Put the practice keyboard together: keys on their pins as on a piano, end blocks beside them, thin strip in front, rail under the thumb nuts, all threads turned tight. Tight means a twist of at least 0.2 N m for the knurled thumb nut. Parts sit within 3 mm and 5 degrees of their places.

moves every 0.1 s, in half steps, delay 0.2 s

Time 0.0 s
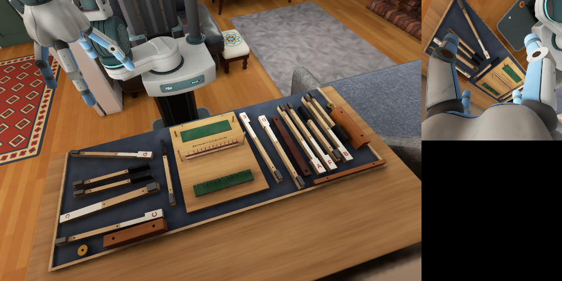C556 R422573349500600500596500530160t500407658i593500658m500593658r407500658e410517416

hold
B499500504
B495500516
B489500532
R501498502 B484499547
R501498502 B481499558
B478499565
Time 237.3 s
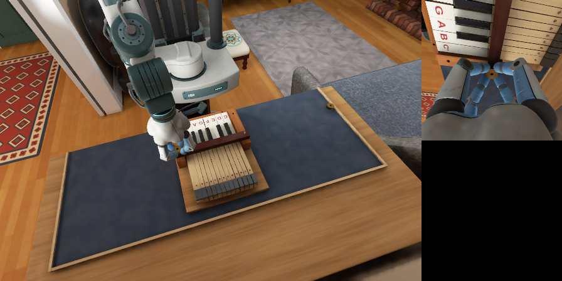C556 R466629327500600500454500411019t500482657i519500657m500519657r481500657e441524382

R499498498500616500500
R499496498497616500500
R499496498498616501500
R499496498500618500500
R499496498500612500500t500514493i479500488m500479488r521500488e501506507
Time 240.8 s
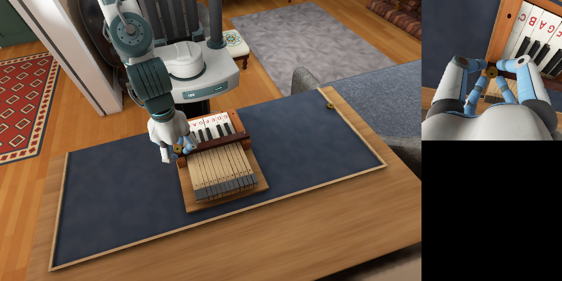C556 R466628327500600500599500489035t500473658i527500657m500527657r473500657e440523381

R500500500498380501500
R500500500498380501500e501502502
R500500500500380500500t500506499i496500500m500496500r504500500
R500498500500380500500
R500500500500406500500t500505500m500496500r504500500
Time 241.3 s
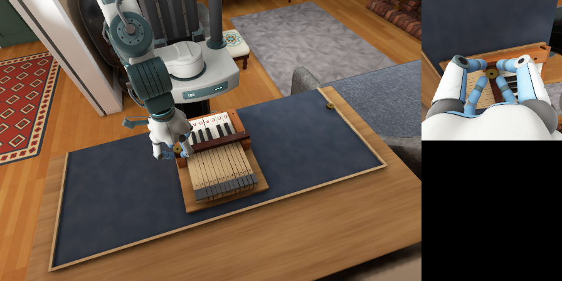C556 R466628327500600500557500582035t500473658i527500657m500527657r473500657e441522381

R500500500500452500500t500504500i496500500m500496500r504500500
Rt500499500m500496500r504500500
Ri496500501m500496500r505500500
Ri496500501m500501500r499500500
R500500500498508501500t500501500i499500500m500499499r502500499
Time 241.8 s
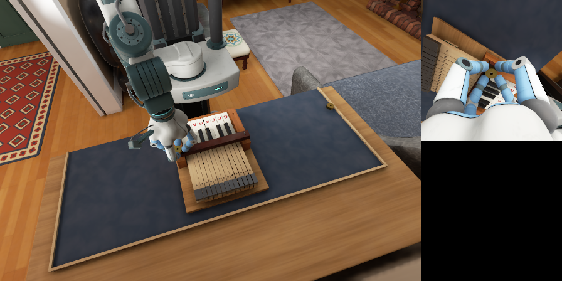C556 R466628327500600500495500600024t500478658i522500657m500522657r478500658e440522381

R500500500500546500500t500508497i489500494m500488494r513500494
R500500500500588500500t500514493i481500488m500479489r522500488
R500500500500612500500t500512494i483500490m500482491r519500490e501506504
R500500500500618500500t500512494i481500490m500481490r521500489
R500498500500618500500t500513494i479500488m500478488r523500488
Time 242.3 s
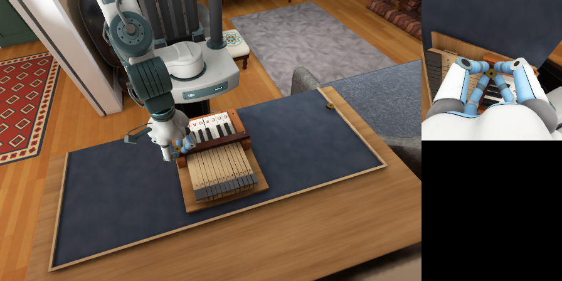C556 R466628327500600500527500596021t500480657i519500657m500519656r479500657e440522381

R500498500500616500500t500515492i476500486m500475486r526500485
R500498500500616500500t500517491i474500484m500472483r528500483
R498498501500616500500e500506503
R497498500502616499500
R498498501500618500500
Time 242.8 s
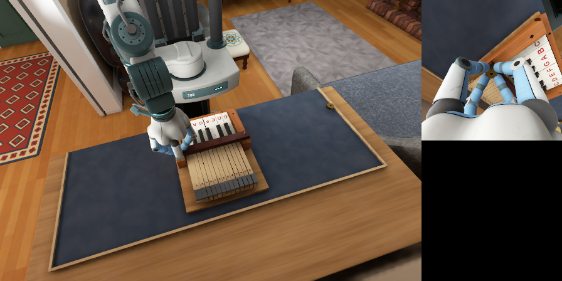C556 R466628327500600500597500525019t500480656i519500656m500519656r480500657e441523381

R498498501500618500500
R498498501500616500500
R498498501502616499500e500508503
R498498501502618499500
R498498501500618500500
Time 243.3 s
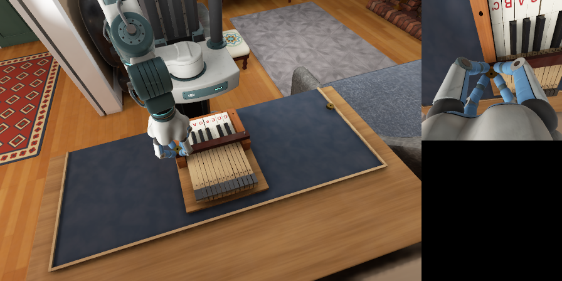C556 R466628327500600499570500429019t500481656i519500656m500519656r480500657e441523382

R498498501500616500500
R498498501500616500500
R498498501502616499500
R498498501502616499500e498506507
R498498501500616500500
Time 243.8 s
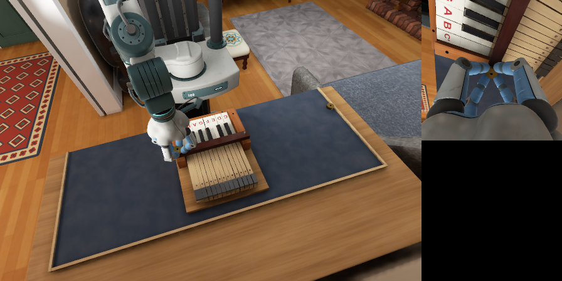C556 R466629327500600499474499404019t500481656i519500656m500519656r481500657e441524382

R500498503500616500500
R498498501500616500500
R500498503500618500500
R500498503500618500500e501506507
R498498501500616500500
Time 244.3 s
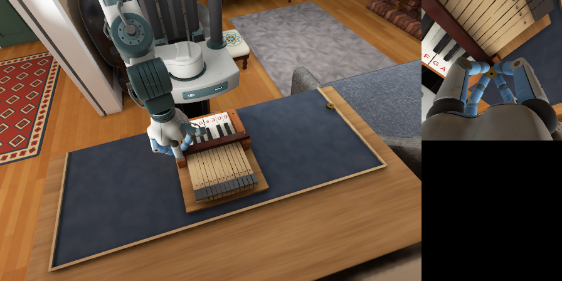C556 R466629327500600500403500474019t500480656i519500656m500519656r481500657e441525383

R500498503500612500500t500513494i480500489m501479488r522500488
R500498500500588500500t500504498i493500497m500493497r508500497
R500496500500560500500t500499500i501500500m500501500r499500500
R500498500500530500500t500497500i503500500m500503500r497500500
Rt500497500i504500500m500504500r497500500
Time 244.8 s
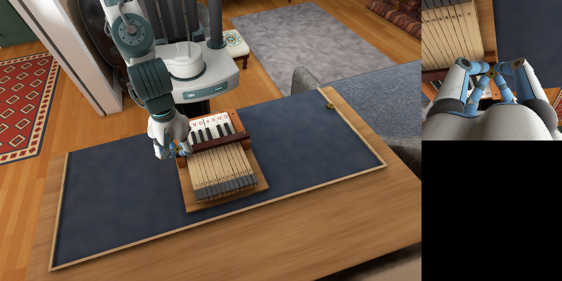C556 R466629327500600500424500565020t500480656i519500657m500519656r480500657e441526383

Rr498500499
R500500500500500500500i503500500m500503500r497500500
Rt500498500i503500500m500503500r497500500
hold
R500500500500474500500t500498501m500502501
R500498500500428500500i501500501
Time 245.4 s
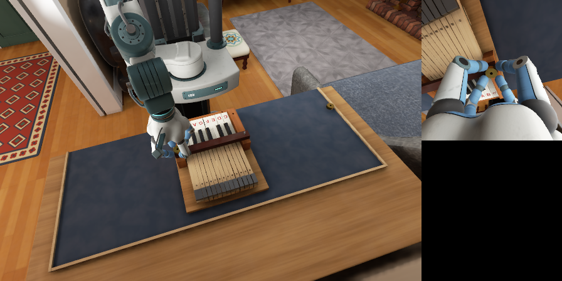C556 R466628327500600500434500575029t500476656i525500657m500524657r475500657e441526383

R500498500500394500500t500499501m500501501
R501500502500382500500m500501500r499500500e500498503
R500502500500380500500
R500500500500380500500
R500500500500380500500
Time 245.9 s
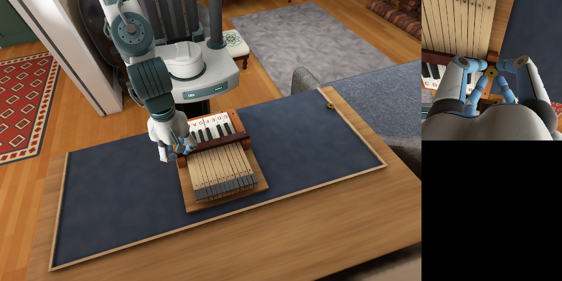C556 R466628327500600500402500520034t500473658i526500658m500527658r474500657e441525383

R500500500500380500500
R500500500500380500500e500502500
R500500500500380500500
R500500500500380500500
R500500500500380500500
